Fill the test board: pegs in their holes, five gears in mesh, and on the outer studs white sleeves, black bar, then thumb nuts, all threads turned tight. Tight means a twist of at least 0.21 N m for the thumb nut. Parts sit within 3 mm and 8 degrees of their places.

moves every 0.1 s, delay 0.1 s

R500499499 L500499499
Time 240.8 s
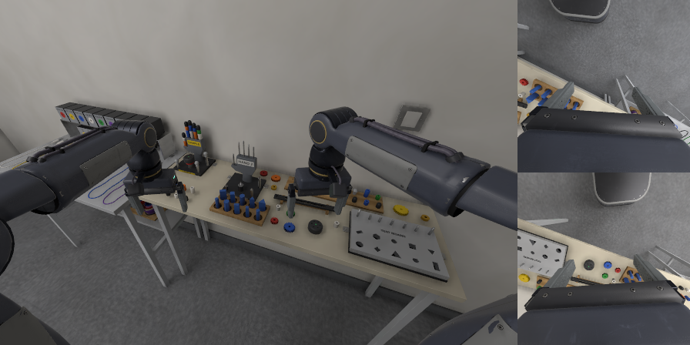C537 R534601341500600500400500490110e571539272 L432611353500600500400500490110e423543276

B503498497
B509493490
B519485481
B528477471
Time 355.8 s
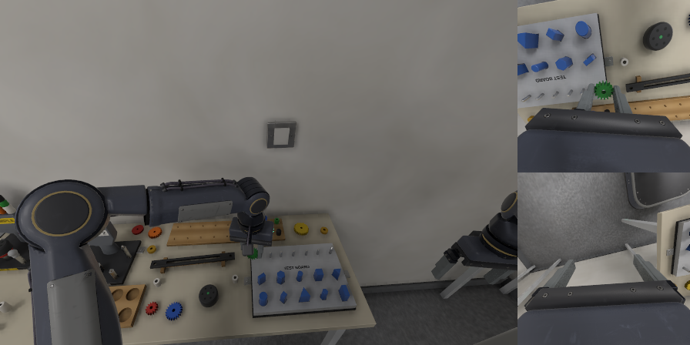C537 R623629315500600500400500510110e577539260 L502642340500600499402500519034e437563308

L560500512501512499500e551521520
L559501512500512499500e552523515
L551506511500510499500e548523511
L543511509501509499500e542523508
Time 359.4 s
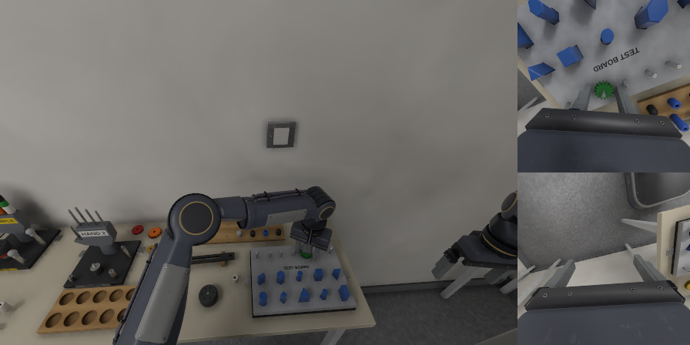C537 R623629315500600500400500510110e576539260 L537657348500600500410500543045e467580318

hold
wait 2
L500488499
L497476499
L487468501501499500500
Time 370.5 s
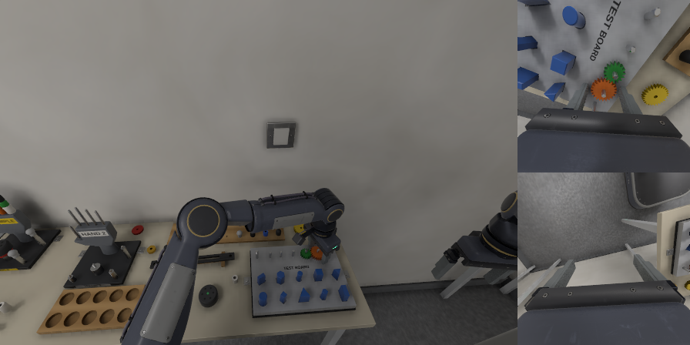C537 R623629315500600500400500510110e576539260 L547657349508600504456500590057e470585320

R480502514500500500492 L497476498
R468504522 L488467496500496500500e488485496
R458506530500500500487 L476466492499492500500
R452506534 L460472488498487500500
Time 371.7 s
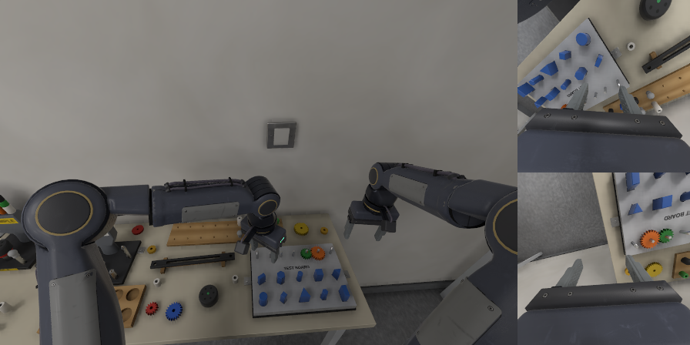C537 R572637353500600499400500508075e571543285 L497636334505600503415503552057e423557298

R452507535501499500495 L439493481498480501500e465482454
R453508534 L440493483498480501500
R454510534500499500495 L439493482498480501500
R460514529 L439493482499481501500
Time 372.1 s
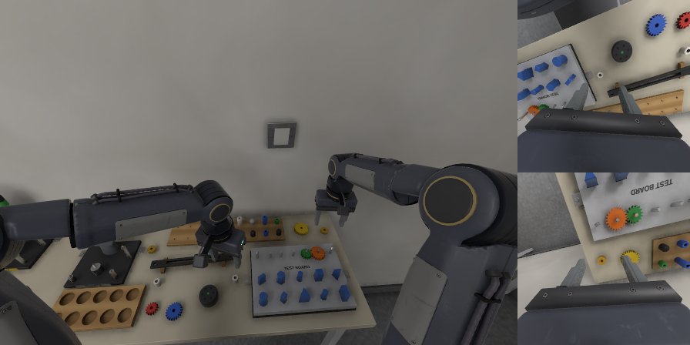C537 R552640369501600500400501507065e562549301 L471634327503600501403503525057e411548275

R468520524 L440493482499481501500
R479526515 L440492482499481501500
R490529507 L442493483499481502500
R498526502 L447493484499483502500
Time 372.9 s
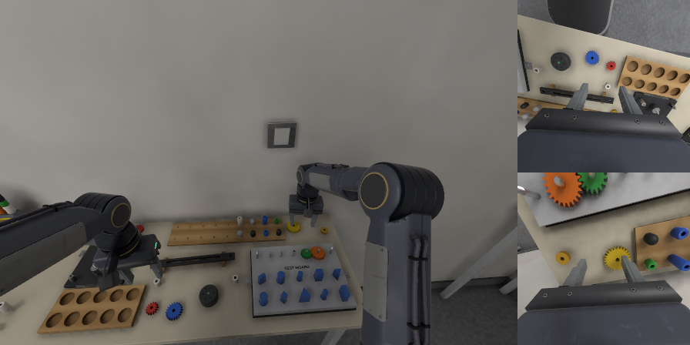C537 R540657378501600499400501506065e556558314 L428629314501600500403501478057e419539242

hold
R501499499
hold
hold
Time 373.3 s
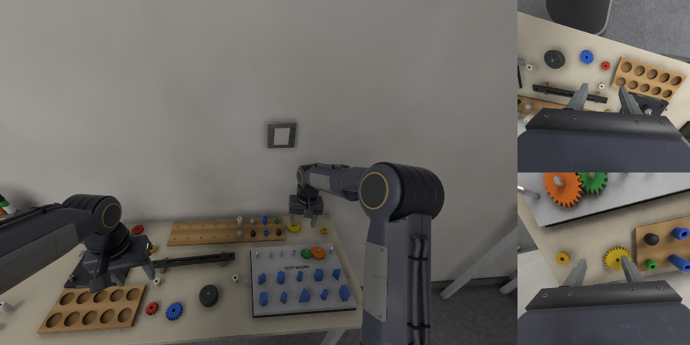C537 R540657378501600500400501506065e556558313 L426629313500600500403500476057e420539242

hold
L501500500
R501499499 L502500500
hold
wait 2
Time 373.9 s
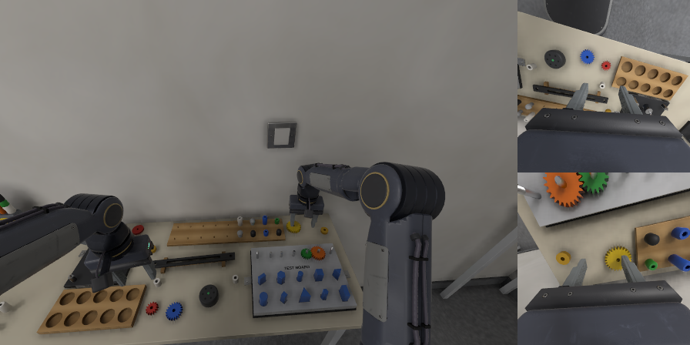C537 R540657378501600500400501506065e556557313 L427629314500600500403500476057e420539242

R498491499501505499500
R496483499503511499500
R491480500505523497500
R487482500506534496500
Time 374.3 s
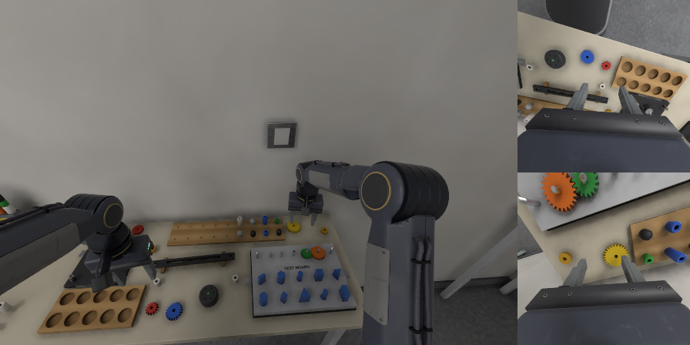C537 R539653378502600502402502518065e555556311 L427629314500600500403500476057e420539242

R484486500508538496500
R485491501509538496500
R490505502508530497500
R496518502505519499500
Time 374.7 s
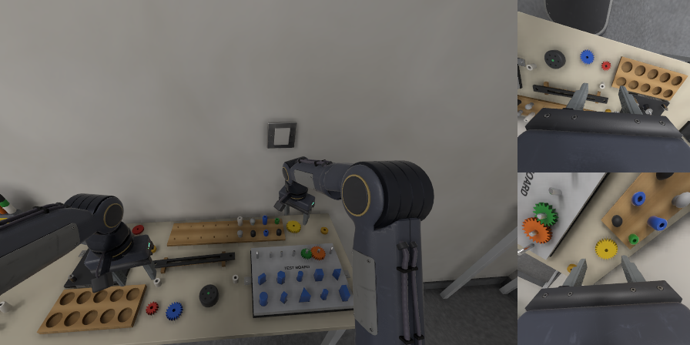C537 R532648379511599510425502566065e545552307 L427629314500600500403500476057e420539242

R501522502503509500500
R502518502
R501510500
hold
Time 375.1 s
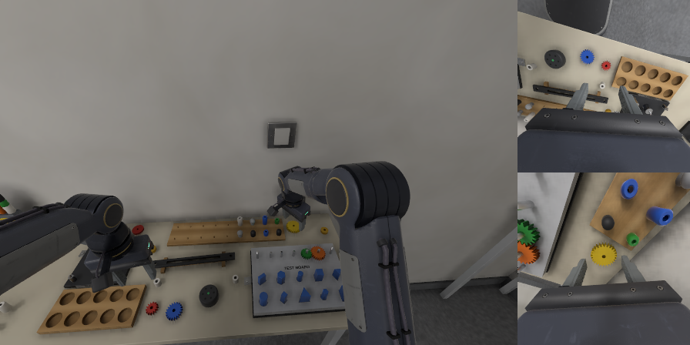C537 R532656380513598512434500575065e540554309 L427629314500600500403500476057e420539242

hold
hold
R501506501499500500500
R502512501499499500500
R503514501
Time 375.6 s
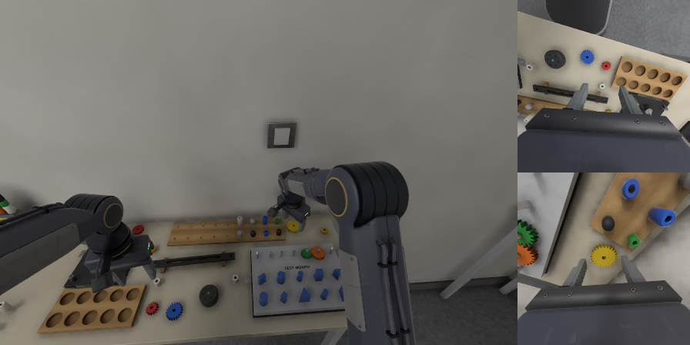C537 R533659380513598512434500575065e539556311 L427629314500600500403500476057e420539242

R502511501
R501506500
hold
hold
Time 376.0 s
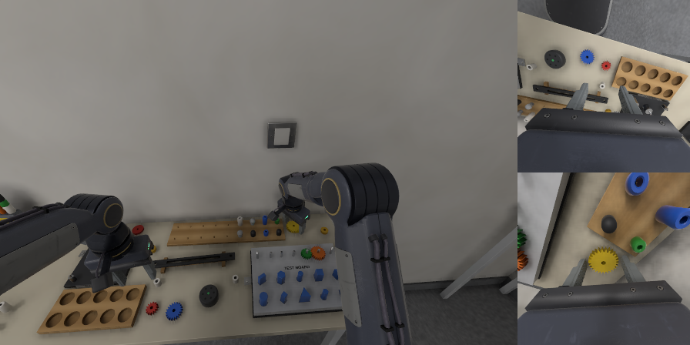C537 R533663381513598512433500574065e539557313 L427629314500600500403500476057e420539242

R500499499500500500460
R500499500500500500460
R500500500500500500460
R501500499500500500460
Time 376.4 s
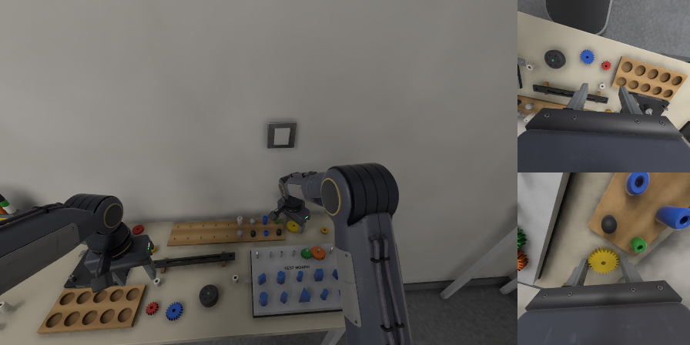C537 R533663381513598512433500574055e539557313 L427629314500600500403500476057e420539242

R501500499500500500490
R501500499500500500490
R500498499500500500490
R499490498
R498481497
R497473496
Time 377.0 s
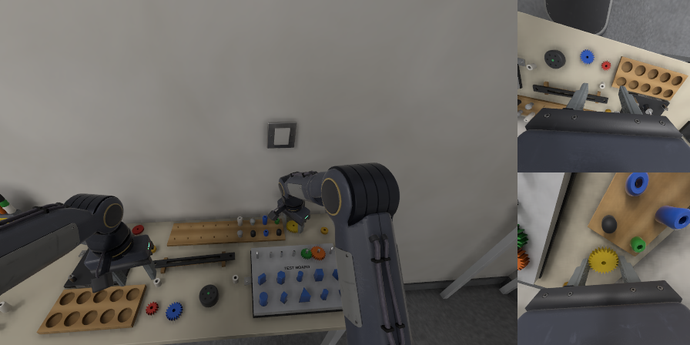C537 R533660380513598511433500574054e539555311 L427629314500600500403500476057e420539242

R496469496
R497466496
R497467493
R497474478500502500500
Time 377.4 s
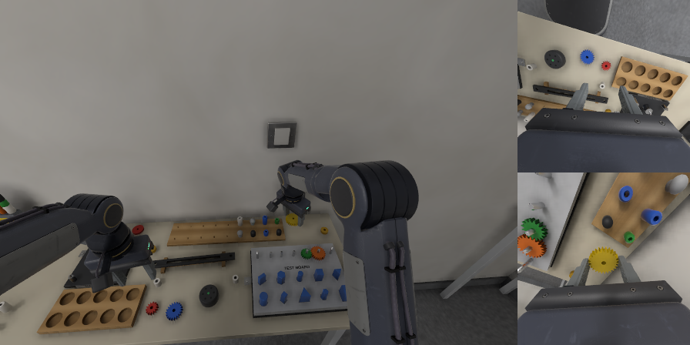C537 R531647379513598512433500574054e541550305 L427629314500600500403500476057e420539242

R496484461500504500500
R496493450500504500500
R496500447499504500500
R497507452499504500500
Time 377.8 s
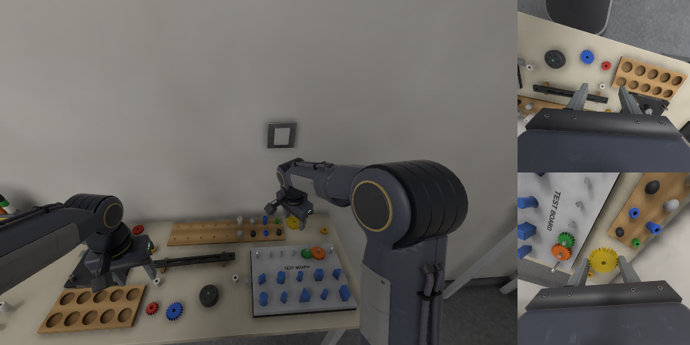C537 R530641365513598511436500577054e544544294 L427629314500600500403500476057e420539242

R497512461499504500500
R498515474
R499514487500501500500
R500508495
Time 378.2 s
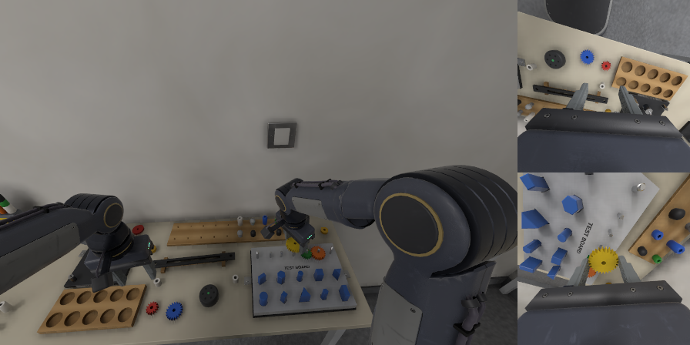C537 R528647348514599510440501580054e545540287 L427629314500600500403500476057e420539242

hold
hold
R500500500
R500502500
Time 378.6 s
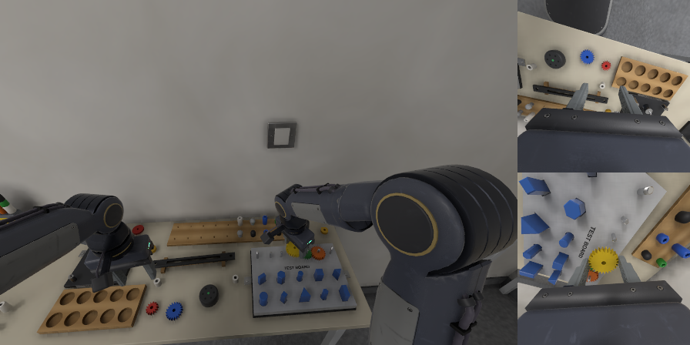C537 R528648348514599510440500580054e545540287 L427629314500600500403500476057e420539242

R500504500
R501504499
R501504499
R501505499
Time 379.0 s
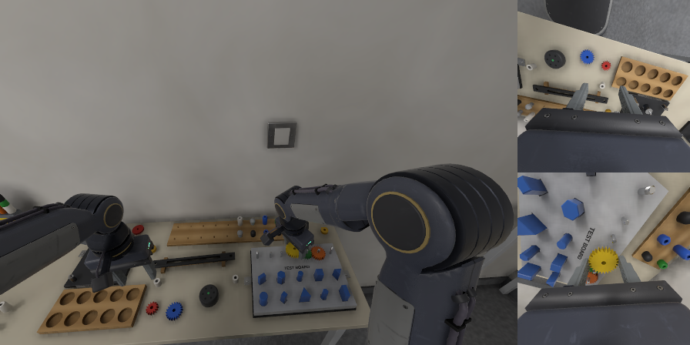C537 R528650348514599510440501580054e544540288 L427629314500600500403500476057e420539242

R501505499
R500505499
R500505499
R501505499
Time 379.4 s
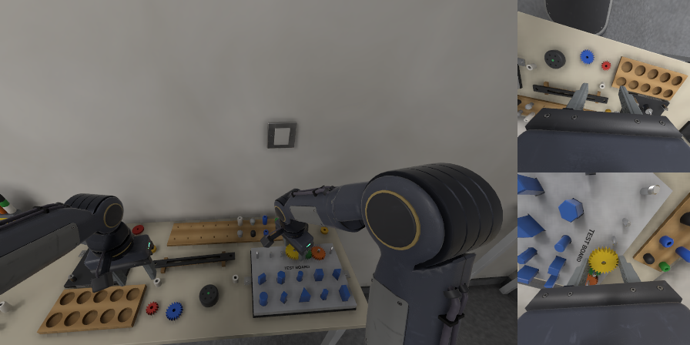C537 R528652348514599510440500580054e543541289 L427629314500600500403500476057e420539242

R501505499
R501505499
R500505499
R500505499
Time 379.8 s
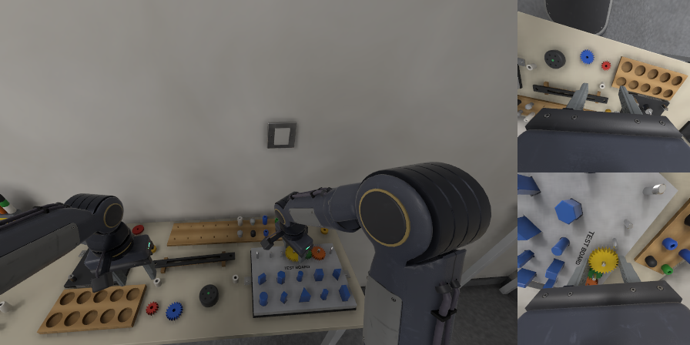C537 R528655348514599510440500580054e542542290 L427629314500600500403500476057e420539242

R500504500500500500511
R501502500
hold
hold
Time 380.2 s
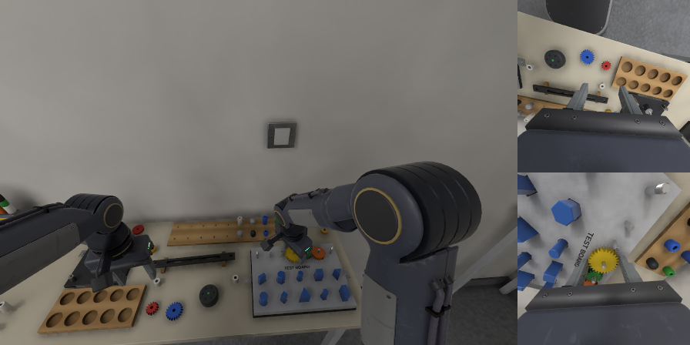C537 R528656348514599510440501580065e541542291 L427629314500600500403500476057e420539242

hold
hold
R500488499 L490499496
R498477498 L478499492
R489469495 L462499488
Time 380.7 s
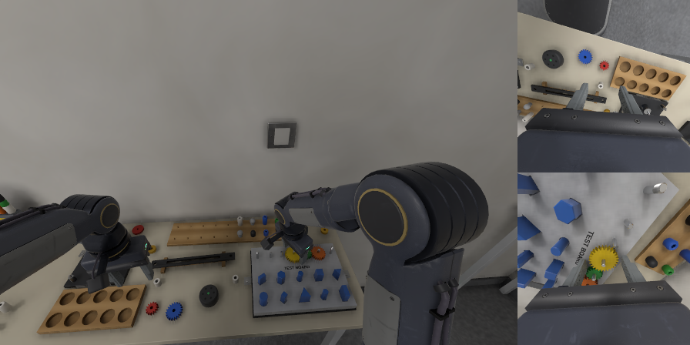C537 R528653348514599510440501580065e542542290 L424629313500600500403500476057e420539241

R477469491499499501493 L451499485
R461477486499499502500 L445500483
R451488481499499502500 L443500482
R444495479498499502500 L442500482
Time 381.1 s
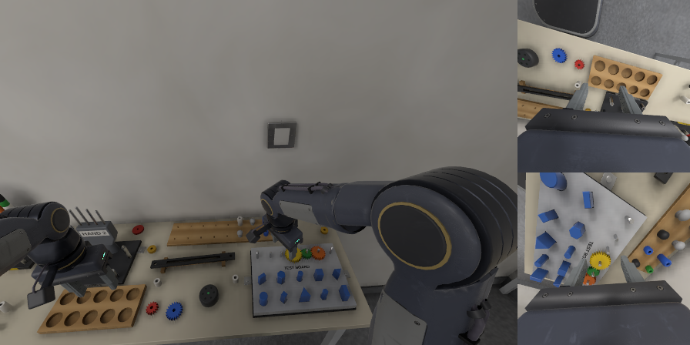C537 R513642342512599509439500579058e541539283 L400629306501600500403501476057e424538239

R442498478498499502494 L442499482
R442500478498498502500 L443499482
R441500477498498503500 L443499482
R443500478498499503500 L449499484
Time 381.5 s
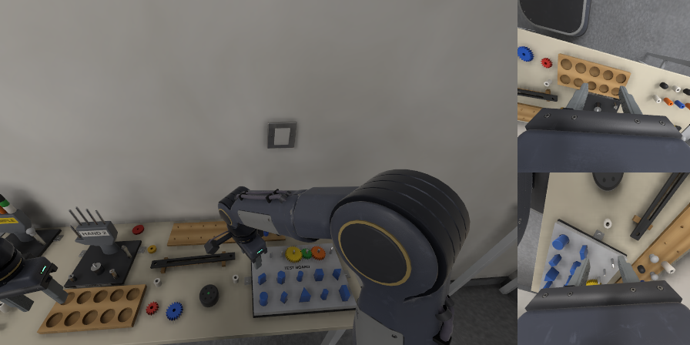C537 R491642334510599506438501578052e532540283 L378629300501600500403501476057e422538241

R443499478498499503494 L457499486
R444499478498498503500 L469499490500499501500
R443499478499498503500 L479499493
R443500478499499503500 L490499496
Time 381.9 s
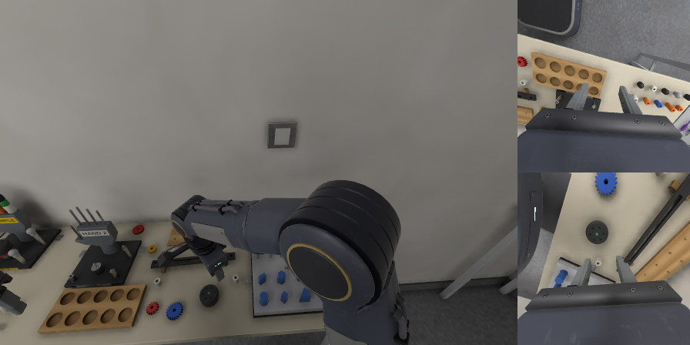C537 R464642324505600504436501577046e516545282 L361629294500600500403500475057e415541246

R442500478498499503495
R444500479498499503500
R445502479499498503500
R451508480499498502500
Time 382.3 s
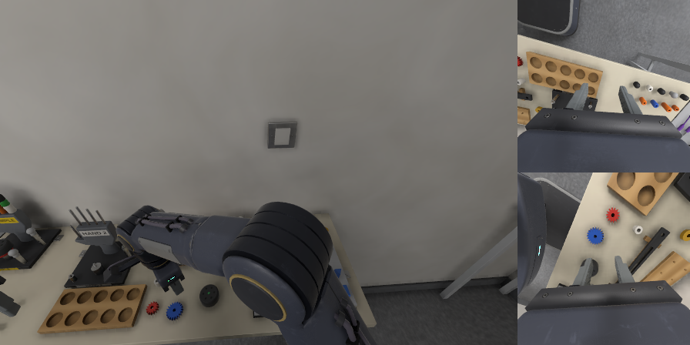C537 R442642316502600502435500576041e505550281 L360629294500600500403500475057e415541246

R459515483499499502500
R475523490
R487529495
R497527498500500501500
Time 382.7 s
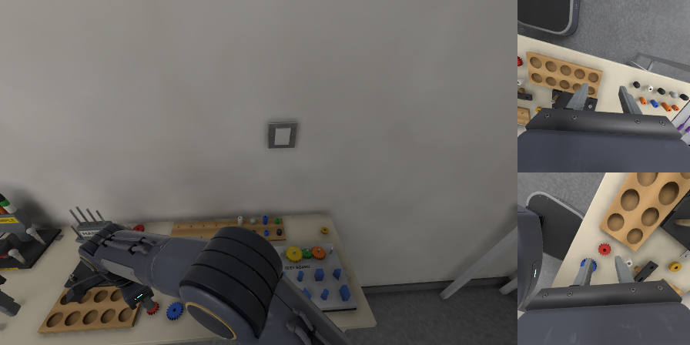C537 R427652310501600500434500575041e492561280 L360629294500600500403500475057e415541246

R500520499
R501510500
hold
hold
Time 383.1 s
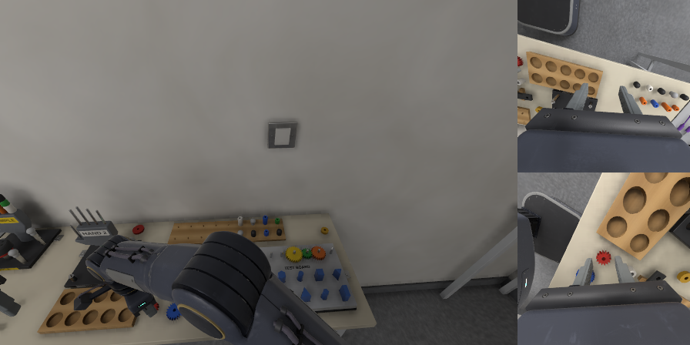C537 R426657310500600500434500575041e490563281 L360629294500600500403500475057e415541246

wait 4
R502499500
hold
hold
R501499499
R501500499
R501505499499497500500
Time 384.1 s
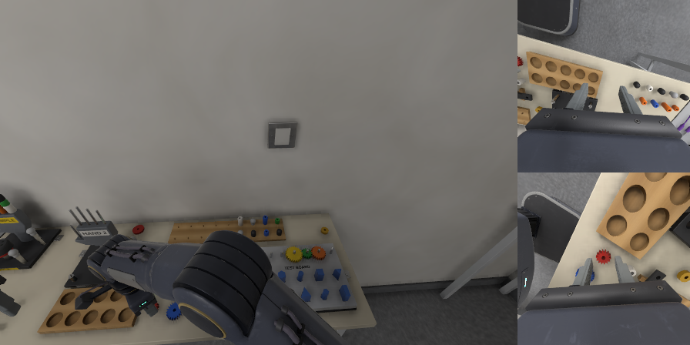C537 R427657310500600500434500575041e490563281 L360629294500600500403500475057e415541246

R501511499499495500500
R501514499
R501512499500499501460
R501506499
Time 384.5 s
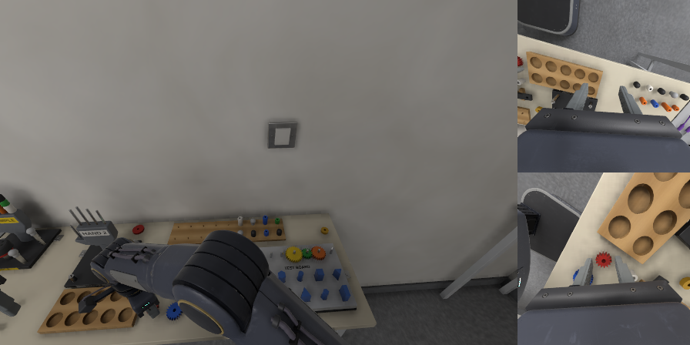C537 R427662310500600499430500572041e489565283 L360629294500600500403500475057e415541246

R501501499
hold
hold
hold
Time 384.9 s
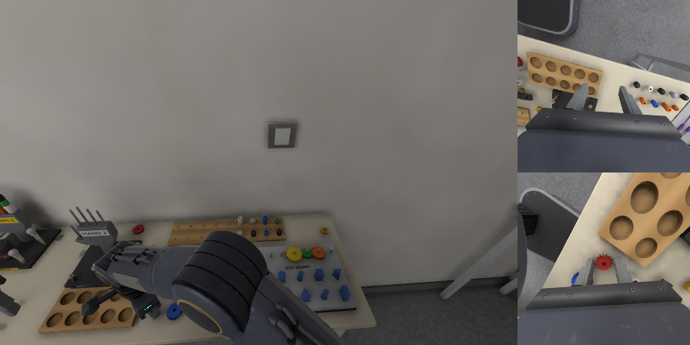C537 R427663310499600499430500572030e489565283 L360629294500600500403500475057e415541246

R501497500
R501488500
R501477500
R502466499
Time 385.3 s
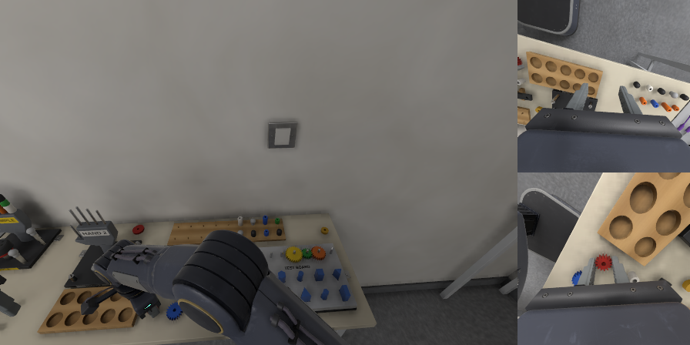C537 R427661310499600499430500572030e490564282 L360629294500600500403500475057e415541246

R505460500
R518462506500503499500
R533471512500506499500
R546483517500509500500
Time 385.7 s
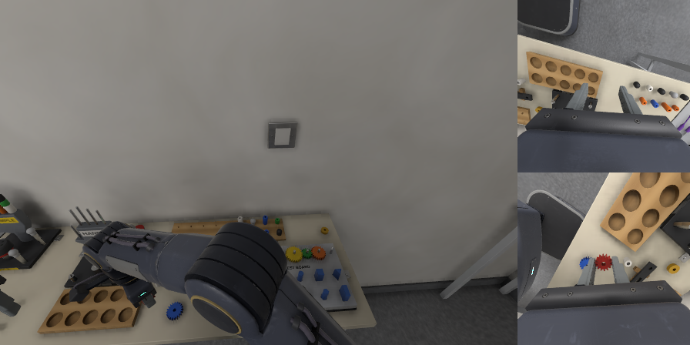C537 R430646311500600500431500573030e496557281 L360629294500600500403500475057e415541246

R554492520500511500500
R557497521500511500500
R558499522500511500500
R558499522500511499500
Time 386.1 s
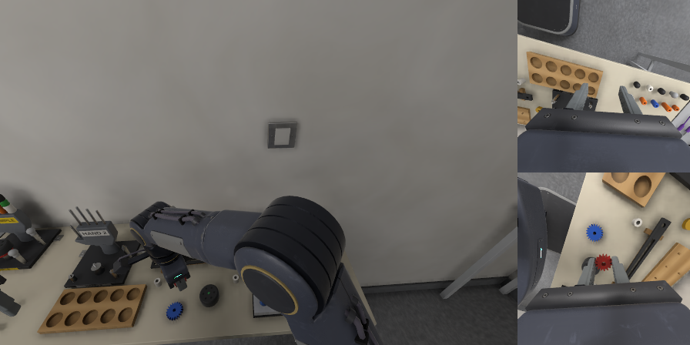C537 R454642321499600500445500583030e514546282 L360629294500600500403500475057e415541246

R559499522500512499500
R558499521500512500500
R558500522500511500500
R559500522500511499500
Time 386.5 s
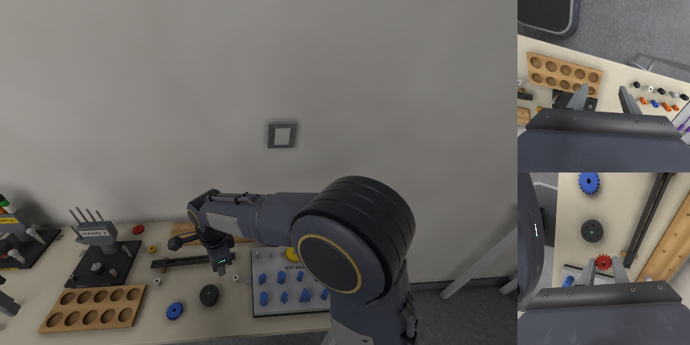C537 R476642330499600499458500591030e525542283 L360629294500600500403500475057e415541246

R559499522501511499500
R556499521501511500500
R554501521500511500500
R549507519500510500500
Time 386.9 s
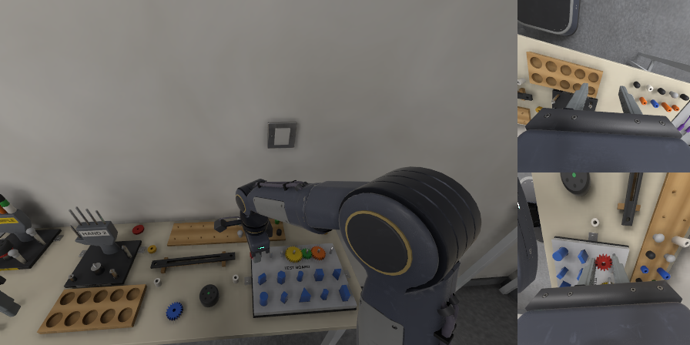C537 R503642340499600500476500597030e539540285 L360629294500600500403500475057e415541246

R540511515500508499500
R528515509500505499500
R514515504500502500500
R505509501
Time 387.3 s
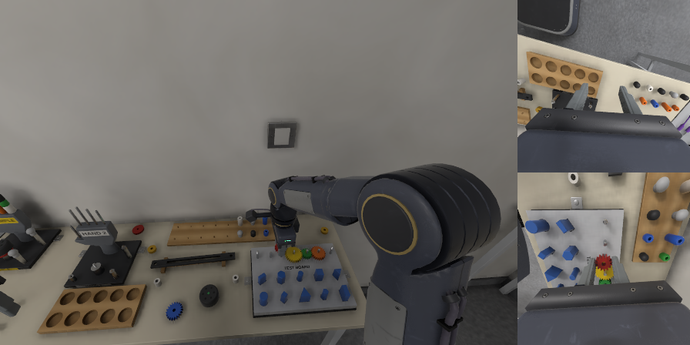C537 R517647346500600499485501599030e541541289 L360629294500600500403500475057e414541246

hold
hold
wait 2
R501501499501501500500
R501503499
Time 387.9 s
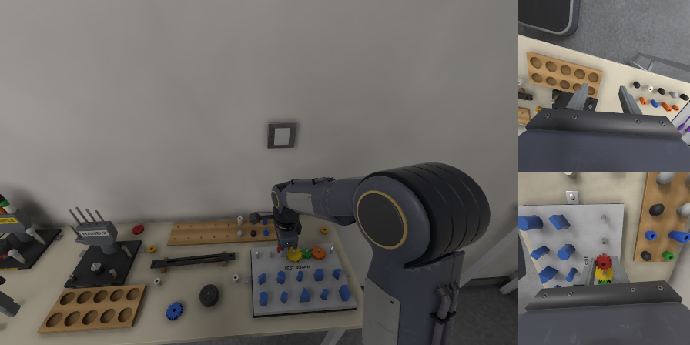C537 R518648346500600499486501599030e541541289 L360629294500600500403500475057e414541246

R501504499500501500500
R501505500
R501505500
R501505499
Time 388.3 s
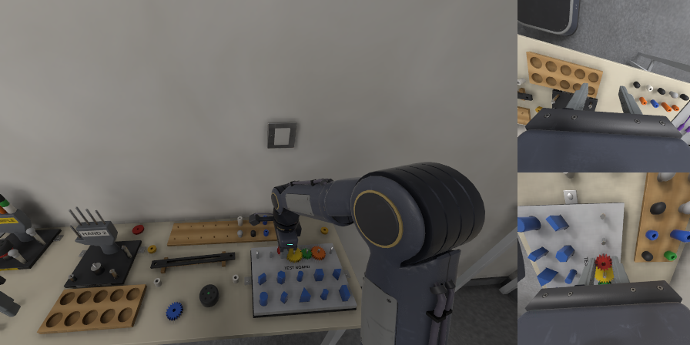C537 R518651347500600500487500599030e540542291 L360629294500600500403500475057e414541246

R501505499
R501505499
R501505499
R501505499
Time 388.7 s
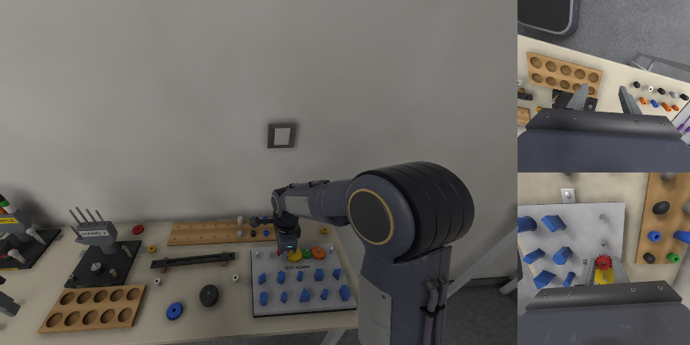C537 R518653346500600500487500599030e539543292 L360629294500600500403500475057e415541246

R501505499
R501505499
R501505499
R501505499
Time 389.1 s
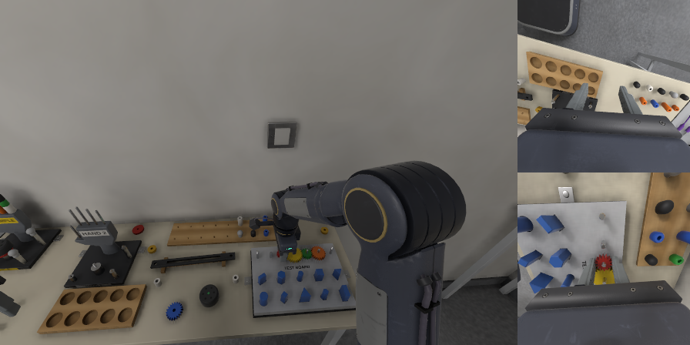C537 R518655347500600500487500599030e539543293 L360629294500600500403500475057e415541246

R501504499500500500511
hold
hold
hold
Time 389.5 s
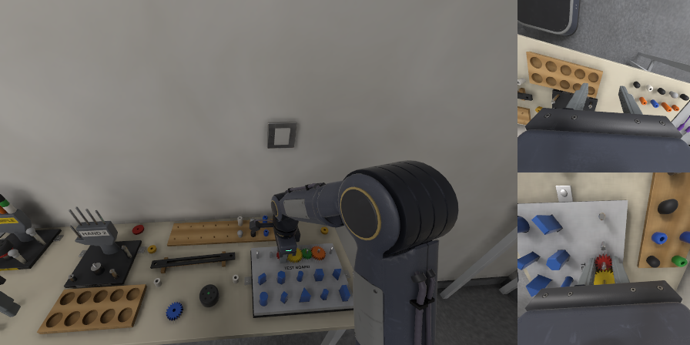C537 R518657347500600500487500599030e538544294 L360629294500600500403500475057e415541246

hold
hold
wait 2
R501488499
R499476498
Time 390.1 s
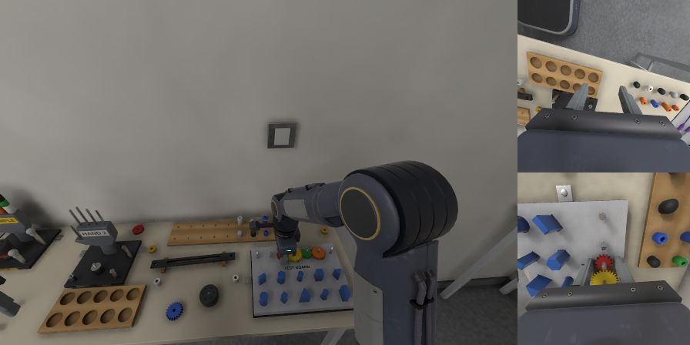C537 R518657346500600500487500599041e538544294 L360629294500600500403500475057e414541246

R489468494500498500500
R477468488500496500500
R463477481500493500500
R453488476500492500505
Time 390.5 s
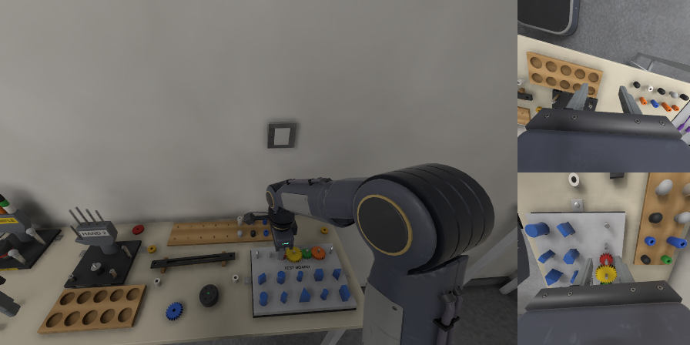C537 R513645344500600500484500599041e540540287 L360629294500600500403500475057e414541246

R446496472500491500500
R446499471500490500509
R446500471500490500500
R445499472500490501500
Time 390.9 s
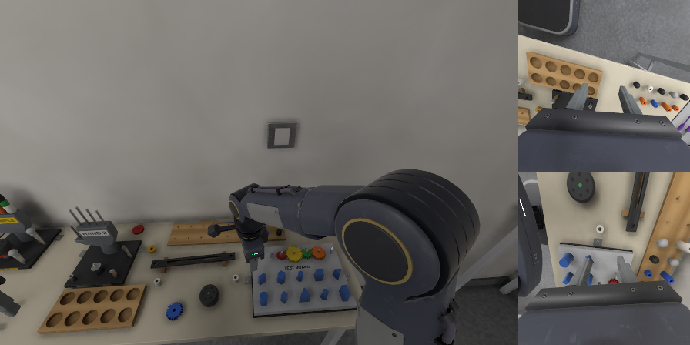C537 R491642333500600500471500596050e532540282 L360629294500600500403500475057e415541246

R443499471500490501500
R445500471500490500503
R447500472500490500500
R446501473500491501500
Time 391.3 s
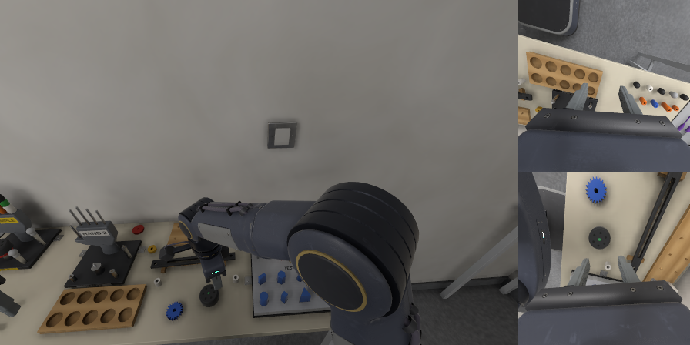C537 R464642320501600500455500590053e516544279 L360629294500600500403500475057e415541246

R451507475500492501500
R458514478500492501500
R473522485500495500500
R487528493500498500500
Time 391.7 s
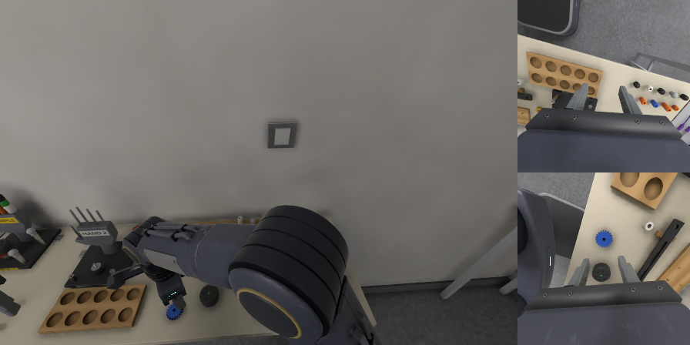C537 R446645310500600500446500584053e506549277 L360629294500600500403500475057e415541246

R495527497500499501500
R500521499
R502510499
hold
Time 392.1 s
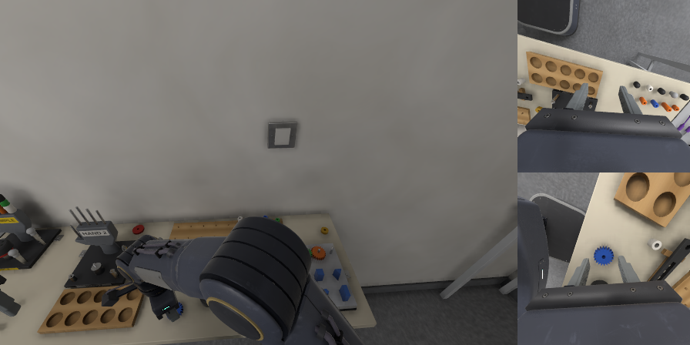C537 R442656309500600500444500583053e500553278 L360629294500600500403500475057e415541246

hold
R500499500
hold
R501500500500499500500
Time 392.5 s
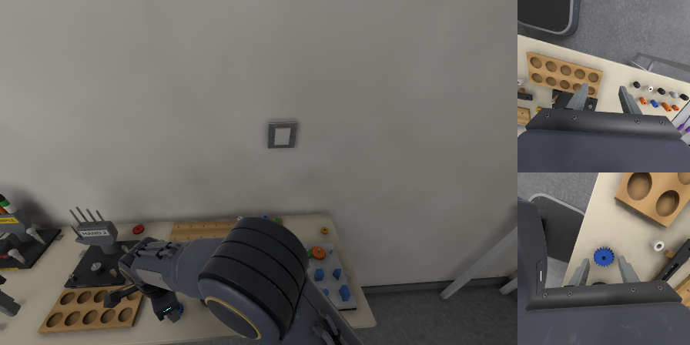C537 R442657309500600500444500583053e499554279 L360629294500600500403500475057e415541246

R502505499500494500500
R501511499500489500500
R501513499500491500500
R501512499500496500460
